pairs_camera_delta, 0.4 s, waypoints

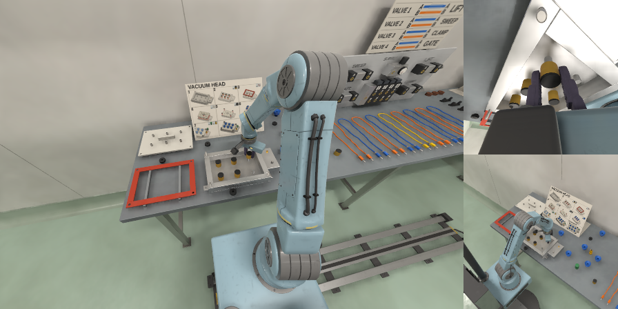R 74 -7 759, -1 66 75, 86 39 -34, 27. Base. Camera 624, 0 -66 -75

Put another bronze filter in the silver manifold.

position x=+0 y=+8 z=+9 grip=-10
